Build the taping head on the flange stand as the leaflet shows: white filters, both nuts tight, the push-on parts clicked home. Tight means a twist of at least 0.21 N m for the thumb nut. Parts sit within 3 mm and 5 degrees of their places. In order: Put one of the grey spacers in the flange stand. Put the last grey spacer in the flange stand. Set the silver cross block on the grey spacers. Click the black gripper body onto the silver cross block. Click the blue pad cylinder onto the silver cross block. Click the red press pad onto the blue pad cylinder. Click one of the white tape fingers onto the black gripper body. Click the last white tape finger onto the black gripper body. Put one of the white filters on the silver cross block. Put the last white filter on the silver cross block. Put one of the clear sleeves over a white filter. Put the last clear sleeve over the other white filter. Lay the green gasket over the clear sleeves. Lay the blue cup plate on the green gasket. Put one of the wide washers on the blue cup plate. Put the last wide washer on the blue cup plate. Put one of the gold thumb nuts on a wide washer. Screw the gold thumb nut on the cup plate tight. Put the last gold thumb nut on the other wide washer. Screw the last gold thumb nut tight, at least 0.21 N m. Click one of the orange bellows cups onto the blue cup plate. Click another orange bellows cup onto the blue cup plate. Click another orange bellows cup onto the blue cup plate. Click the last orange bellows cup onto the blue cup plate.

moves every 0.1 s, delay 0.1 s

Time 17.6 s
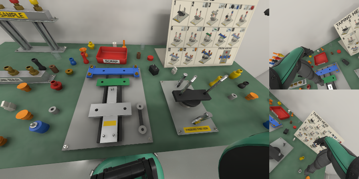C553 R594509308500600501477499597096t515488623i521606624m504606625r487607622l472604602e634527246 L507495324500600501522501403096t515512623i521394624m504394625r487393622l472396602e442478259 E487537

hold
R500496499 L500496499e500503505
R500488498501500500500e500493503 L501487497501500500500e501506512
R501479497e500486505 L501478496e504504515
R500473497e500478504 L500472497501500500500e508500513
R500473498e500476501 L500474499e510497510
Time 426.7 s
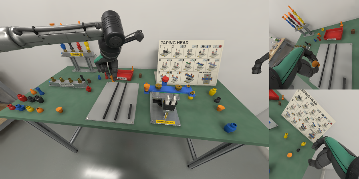C541 R633548327500600499495501600040t515519624i523574626m507575625r490541566l479539560e633526224 L488554339500600500557500418015t515469624i523439626m506440625r490458556l478458551e418511291 E507531

L555486498500509499500e543479509
L555490499500509500500e543487509
L554495501500509500500e542495509
L550500503500509499500e539500508
L537507503500507499500
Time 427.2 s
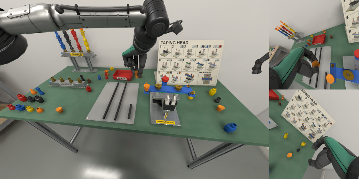C541 R633548327500600499495501600040t515519624i523574626m507575625r490541566l479539560e633526224 L515551340500600499543499410015t515469624i523439625m506440625r490458556l478458551e441505296 E507531

L522512503501505499500
L508510502
L502504500t501494499i500504499m500502500
hold
Lm500502499
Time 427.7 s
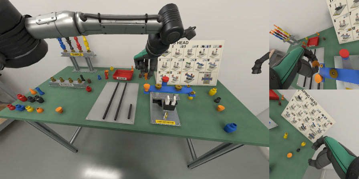C541 R633548327500600499495501600040t515519624i523574626m507575625r490541566l479539560e633526224 L519555340500600500541500409015t515470624i524439626m506439625r490458556l478458551e446507297 E507531

hold
L500502501
L500504501
L500505501
L500505500
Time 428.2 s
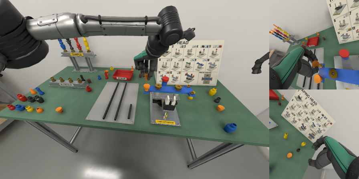C541 R633548327500600499495501600040t515519624i523574626m507575625r490541566l479539560e633526224 L519556341500600500541500409017t515470624i524438626m506439625r490458556l478458551e446507298 E507531

L500506500
L500506500
L500505500
L500505500
L500505500
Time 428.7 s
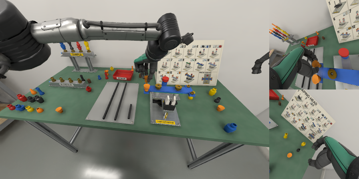C541 R633548327500600499495501600040t515519624i523574626m507575625r490541566l479539560e633526224 L519559341500600500540500409018t515471625i524438626m506439625r490458556l478458551e446509298 E507531

L500505500
L500505500
L500506499
L500506499
L500505500
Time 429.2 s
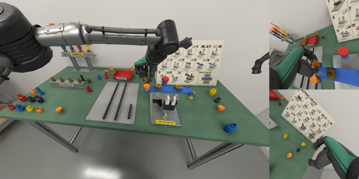C541 R633548327500600500495501600040t515519624i523574626m507575625r490541566l479539560e633526224 L519562341500600500541500409018t514471625i524438626m506439625r490458556l478458551e446510299 E507531

L500500500t502490497i498507498
L500499500t502489497
hold
hold
hold
hold
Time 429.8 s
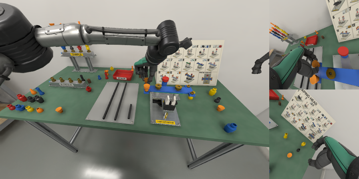C541 R633548327500600499495501600040t515519624i523574626m507575625r490541566l479539560e633526224 L519562341500600500541500409018t515471624i524437626m506439625r490458556l478458551e446510299 E507531

Lt502487497i499508497m500504499
L500501500t503479493i498513496m500508497r500500501l501500501
Lt504471489i497516494m500512495
L499502500i497516494
L500503500t505468487i497519493m499514494r500499499l500500499
L500504500t504470488i497518493m499513495
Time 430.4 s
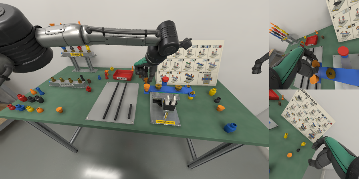C541 R633548327500600500495500600040t515519624i523574626m507575625r490541566l479539560e633526224 L519562341500600500541500409016t515470624i524438626m506440625r490457557l479458552e446510299 E507531

Lt505466485i496519492m499514493
Lt506463482i496521491m499516492
Lt506461482i497522491
L499504500t506462481
Li495522490
